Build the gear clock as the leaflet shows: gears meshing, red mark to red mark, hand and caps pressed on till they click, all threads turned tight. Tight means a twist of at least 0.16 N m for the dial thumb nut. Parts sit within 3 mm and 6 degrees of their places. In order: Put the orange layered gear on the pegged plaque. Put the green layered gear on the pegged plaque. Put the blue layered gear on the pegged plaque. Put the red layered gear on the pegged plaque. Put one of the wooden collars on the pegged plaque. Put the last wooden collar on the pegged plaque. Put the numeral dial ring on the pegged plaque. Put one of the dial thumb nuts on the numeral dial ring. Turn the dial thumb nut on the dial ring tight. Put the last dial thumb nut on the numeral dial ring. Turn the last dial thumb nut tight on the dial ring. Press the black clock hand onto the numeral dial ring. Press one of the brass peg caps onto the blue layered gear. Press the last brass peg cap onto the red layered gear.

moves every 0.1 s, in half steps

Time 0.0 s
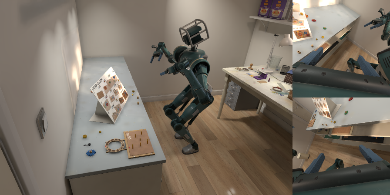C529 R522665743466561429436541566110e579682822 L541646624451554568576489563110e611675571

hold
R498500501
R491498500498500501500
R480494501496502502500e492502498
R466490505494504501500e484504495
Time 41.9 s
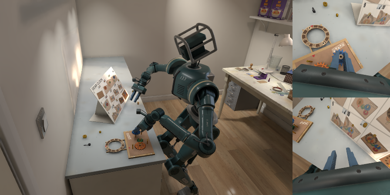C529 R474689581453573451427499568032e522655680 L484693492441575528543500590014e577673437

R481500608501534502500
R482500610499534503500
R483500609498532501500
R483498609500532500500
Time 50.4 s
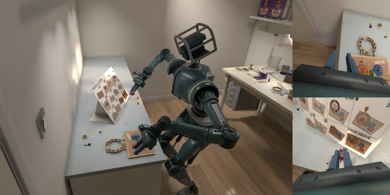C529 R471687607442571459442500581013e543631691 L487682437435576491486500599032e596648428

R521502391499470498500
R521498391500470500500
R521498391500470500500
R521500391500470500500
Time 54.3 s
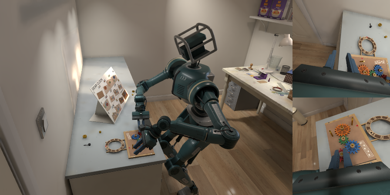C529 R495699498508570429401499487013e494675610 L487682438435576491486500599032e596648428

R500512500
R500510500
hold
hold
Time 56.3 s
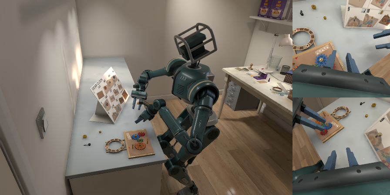C529 R482686548479570432404499529032e503667657 L487688513441576528544501590032e562680446

R473492607500528500500 L502506610503526501500
R473492607499528498500 L502508610502526499500
R473492607499528498500 L505508611500524500500
R473494607500528500500 L504506609500524500500
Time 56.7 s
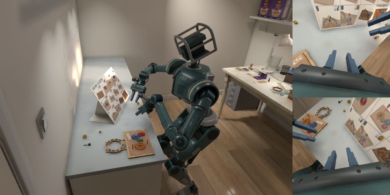C529 R476684572465570438413500549032e518656677 L487690538448575539560500580032e548686460

R475494606500528500500 L504506609500526500500
R473494607500528500500 L502508610500526500500
R474492609500528500500 L504508609502526499500
R474492609500528500500 L504508609502526499500
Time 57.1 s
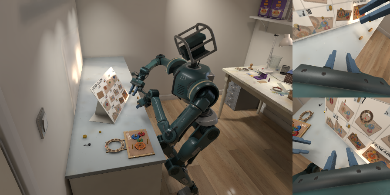C529 R471682596452570447426500567032e536639689 L488692563457576549575500566032e537687476

R476494608502528499500 L504506609501524502500
R475494606502526499500 L504506605501524502500
R478494598500524500500e554448503 L503506596502522499500
R484496572500520500500 L502504572502516499500
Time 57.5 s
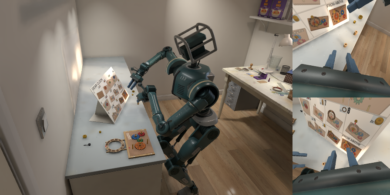C529 R465681619443570458440500580032e550623692 L489693586466576556586500551032e529685492

R490496544500512500500 L501502545501510502500
R495498521500506500500 L500502521500506500500
R499500507
hold
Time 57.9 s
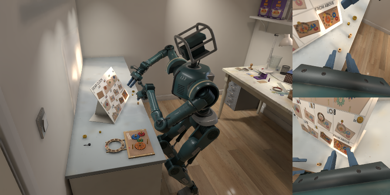C529 R464680625440570461445500584032e553620692 L489694593469576558588500547032e527684497

hold
L494510506
L487522514e507512512
L484538525
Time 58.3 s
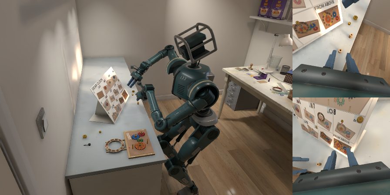C529 R464680625440570461445500584032e553621692 L487696594470576558588500547032e528685498

L480546531
L482542526
L489530517
L495514507
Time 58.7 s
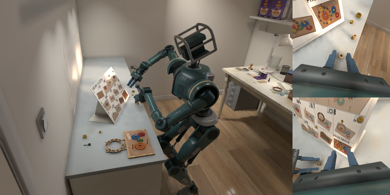C529 R464680625440570461445500584032e553621692 L484705599470576558588500547032e529687502

L499504503
hold
hold
L500498500500500500468
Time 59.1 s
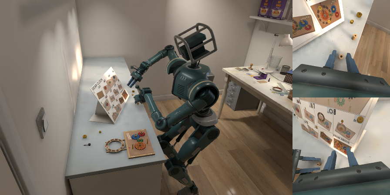C529 R464680625440570461445500584032e553621692 L483706600469576558588500547032e529687503

hold
hold
L500500500
hold
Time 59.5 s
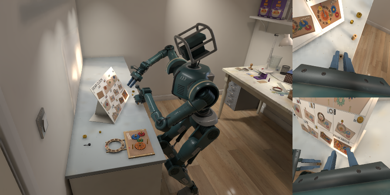C529 R464680625440570461445500584032e553621692 L483705600469576558588500547014e529687503

hold
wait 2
L500486500
L501468497
L500442491500498500500
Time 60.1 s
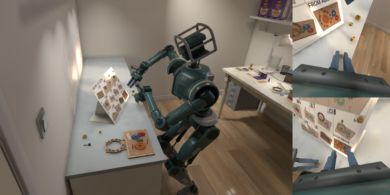C529 R464680625440570461445500584032e553621692 L484701599469576558588500547014e528686503

L495428478500494500500
L489440449500486500500
L483460418500480500500
L479474400500476500500
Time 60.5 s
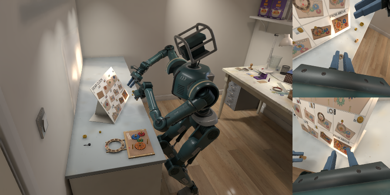C529 R464680625440570461445500584032e553621692 L481688586462575554582500557014e525682496

L478482396500474500500e519508438
L478486396500472500500
L477486394499472498500
L476484392499472498500
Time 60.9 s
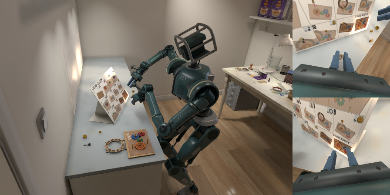C529 R464680625440570461445500584032e553621692 L476684562452575545568500573014e530683482

L479484393500472500500
L480486395500474500500
L480486395500474500500
L479486398498474501500
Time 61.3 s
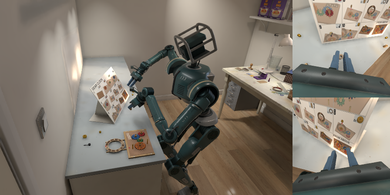C529 R464680625440570461445500584032e553621692 L472681538444575535552500585014e536682468

L481486406497476499500
L486488431499482498500
L491492457500488500500
L496498480
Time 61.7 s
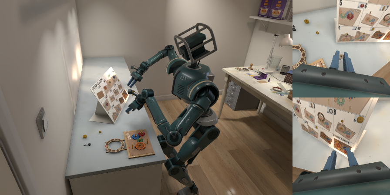C529 R464680625440570461445500584032e553621692 L469679525440576527541500591014e540679461

hold
L500500500
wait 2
B500502500
B500507500
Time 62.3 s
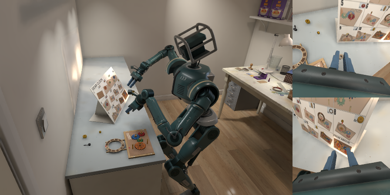C529 R464680624441570461445500584032e553621691 L469679524440576527541500591014e540679460

B501512500
B501516499
B501521499
B501525499
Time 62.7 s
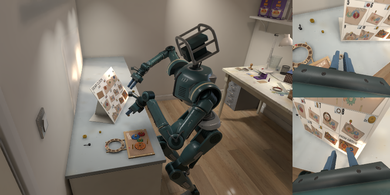C529 R466680617440570461445500584032e555621685 L471678517440576527541500591014e541679454

B501528499
B501530499
B502532499
B502534499
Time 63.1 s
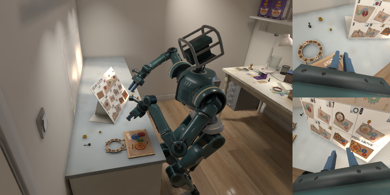C529 R468680604440570461446500584032e557621672 L473678503440576527542500591014e543679441

B502536499
B502537499
B502536499
B501535499
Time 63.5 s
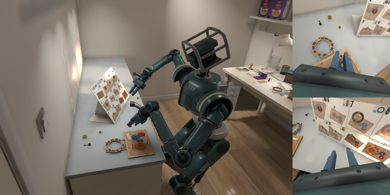C529 R471680588440570461446500584032e561621656 L476679487441576528542500591014e546679425

B501534499
B501532499
B502529500
B502526500
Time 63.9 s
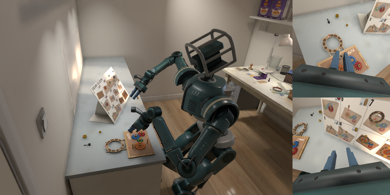C529 R474680574440570462446500584032e563621642 L478679474441575528542500591014e548679411

B501522499
B500518499
B500514500
B501510500
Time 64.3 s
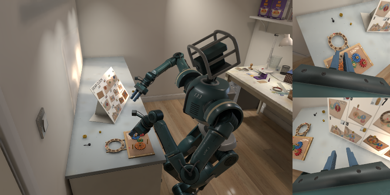C529 R475680567440570462446500584032e565621633 L480679467441575528542500591014e550679402

hold
hold
hold
hold
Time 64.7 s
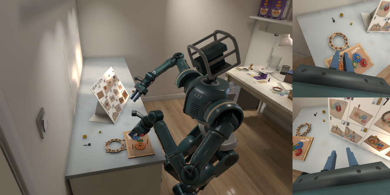C529 R475680567440570462446500584032e565621632 L479679466441576528542500591014e550679401

hold
R502502508500504500500 L503510501
R504504520499510498500 L504522503
R508506536501520497500 L504540503500498500500
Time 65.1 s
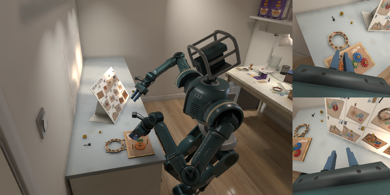C529 R476681570439571465451501587032e566620632 L480682467440575528542500591014e551680401

R511510551502528495500 L504552503
R513512559502532495500 L504544503
R515512562500534496500 L503528501
R516512564500536496500 L502514499
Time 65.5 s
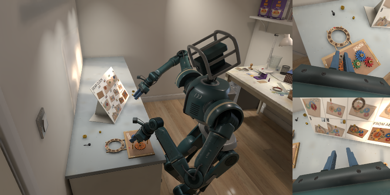C529 R479683583434573481474502597032e573615631 L481690467441576527542500591014e555684401

R516514564502536495500
R515514562502534495500
R516514564502534495500
R518514563502536495500
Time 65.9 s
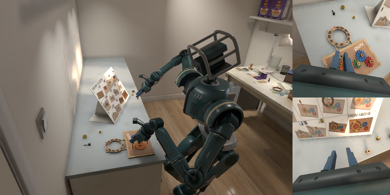C529 R482687597435576499501502600032e578614631 L481691467440576527542500591014e556684401

R518512563500536496500
R518512563499534494500
R518514563501534493500
R518512559502532495500
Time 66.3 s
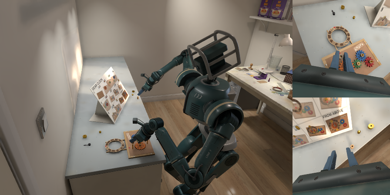C529 R486690611440579516527501596032e580613630 L481691467440576527542500591014e556684401

R518510554502530495500
R515508540501522497500
R508506523501514497500
R502504512
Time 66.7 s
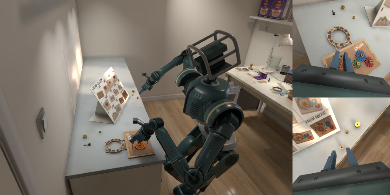C529 R489691619445580525541500591032e581613630 L481691467440576527542500591014e556684401

R499502503500502500500
hold
hold
L500502500
L498504501
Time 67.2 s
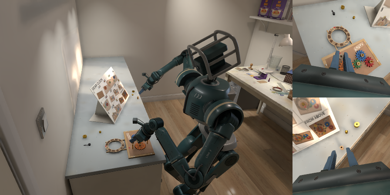C529 R488691619445580525542500591032e581613630 L481691467440576527542500591014e556684401

L496508502
L499510503
L501512502
L500512500
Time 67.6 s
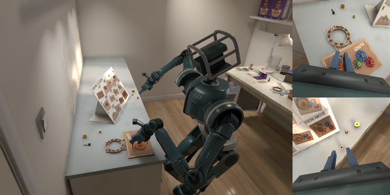C529 R488691619445580525542500591032e581613630 L480693467440576527542500591014e556685401

L499512498
L500510500
L500510500
L500512500
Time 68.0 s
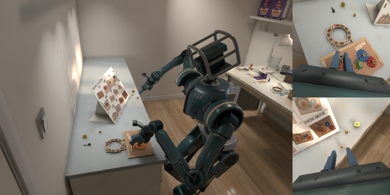C529 R488691619445580525542500591032e581613630 L480695467440576527542500591014e557686401

L502512499
L502510499
L500510500
L498512501
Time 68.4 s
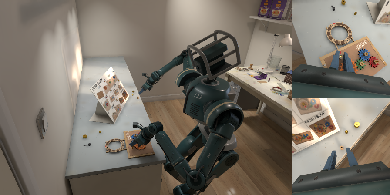C529 R488691619445580525542500591032e581613630 L480698467440576527542500591014e559687401

L500512500
L500510500
L500510500
L500512500
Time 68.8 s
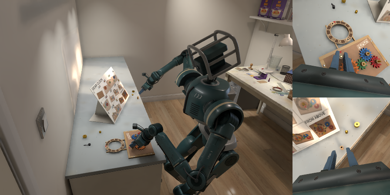C529 R488691619445580525542500591032e581613630 L480700467440576527542500591014e560688401

L500512500
L500512500
L500510500
hold
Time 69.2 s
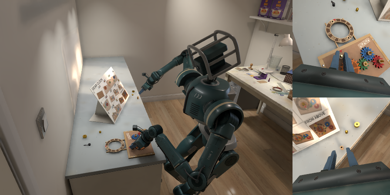C529 R488691619445580525542500591032e581613630 L480703467440576527542500591014e561688401

hold
R496508502
R491518505
R483528507
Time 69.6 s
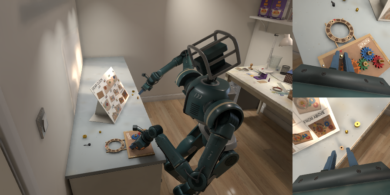C529 R488693619445580525541500591032e580615631 L480703467440576527542500591014e561689401

R478534510
R478538510
R480536509
R483528507
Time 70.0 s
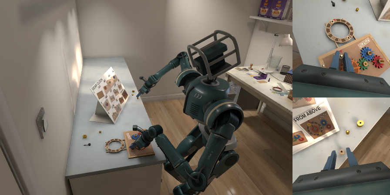C529 R483701621445580525542500591032e573619632 L480703467440576527542500591014e561688401

R487520505
R493510504
R498504501
hold
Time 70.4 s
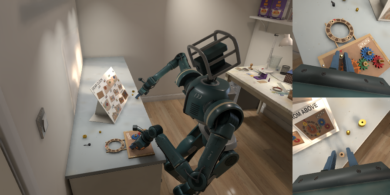C529 R481704622445580525542500591032e571621633 L480703467440576527542500591014e561688401

hold
R500498500500500500468 L500502500500500500518
hold
R500500500
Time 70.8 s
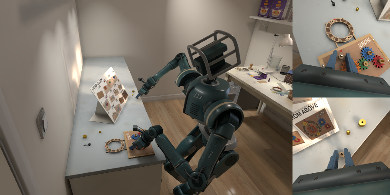C529 R481704622445580525542500591015e571621633 L480703467440576527542500591031e561689401

hold
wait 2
R500498500 L500498500
R500486500 L505486497
R499468498 L511470494
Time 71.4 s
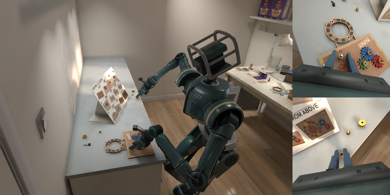C529 R481703622445580525542500591014e572621633 L481703467440576527542500591032e561688401

R498446492500498500500 L515452490
R492432481500494500500 L512446489
R483446452500484500500 L490462490500502500500
R476468425500476500500 L459484490501504502500
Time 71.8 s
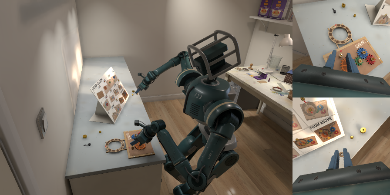C529 R479690616444580522536500593014e574618632 L482692465440575527542500591032e558685399

R471486407500472500500 L426502489502506504500
R469494399500470500500 L407512486502506504500
R471498395500468500500 L401514485503506505500
R476498392500466500500 L408514485503506505500
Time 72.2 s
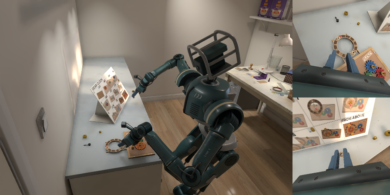C529 R473688594440580509514500599014e565625633 L463693462440573531546500589032e551682402

R484496393500466500500 L433510488502506504500
R492496391500466500500 L458506493
R501496391498468501500 L478502498
R508496392498468501500
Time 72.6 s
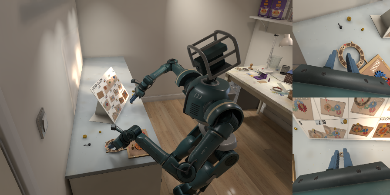C529 R472687570440580493488500599014e552634631 L453695460440572534549500587032e547680405

R518496393500466500500
R524496392499466498500
R528496395499468498500
R531496397500468500500e440536469
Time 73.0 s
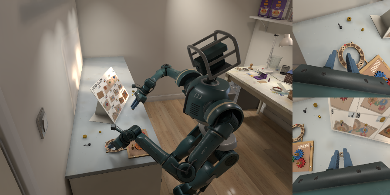C529 R477686547444580478464500593014e540645626 L453695460440572534549500587032e547680405

R534496398498468501500e441536461
R536496397498468501500e439542453
R538498398500468500500e435540446
R538498398500468500500e435536437
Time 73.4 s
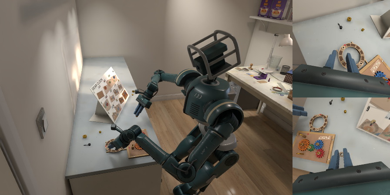C529 R485685524451580465442500582014e526653616 L453695460440572534548500587032e547680405

R537496399500468500500e435532430
R537496399500468500500
R539496400499468498500
R539496400499468498500
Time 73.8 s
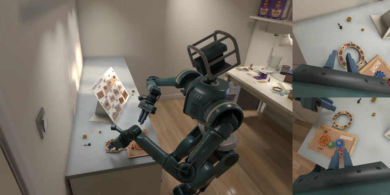C529 R493685501461580454424500565014e512660599 L453695460440572534548500587032e547680405

R538498401500468500500
R535498404498470501500
R530504420498474501500
R524512439500480500500e484504449
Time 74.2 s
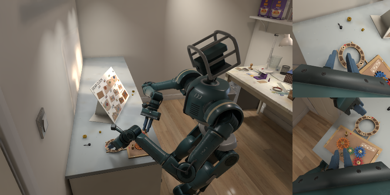C529 R501685481472580447411500546014e504664581 L453695460440572534548500587032e547680405

R514522467500488500500
R506526490
R500518500
hold
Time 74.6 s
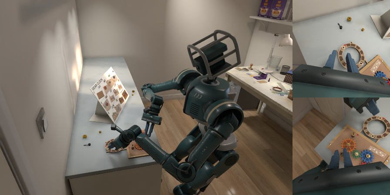C529 R503689476475580445409500541014e504665578 L453695460440572534549500587032e547680405

hold
hold
R500502500
R503506501
R503510501
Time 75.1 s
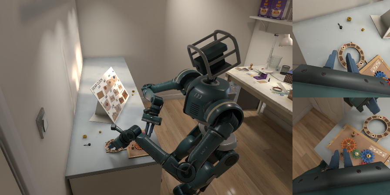C529 R503690476475580445409500541014e504666578 L453695460440572534548500587032e547680405

R500510500
R500510500
R500510500
R500512500
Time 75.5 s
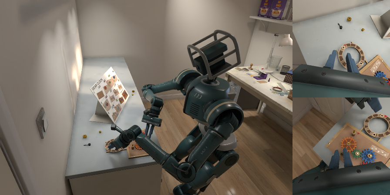C529 R503692476475580445409500541014e505667578 L453695460440572534548500587032e547680405

R500512500
R500512500
R500512500
R500512500
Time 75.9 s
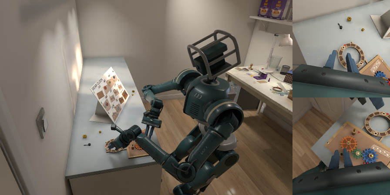C529 R503695476475580445409500541014e506668579 L453695460440572534548500587032e547680405

R500510500
R500514500
R500518500
R500500500
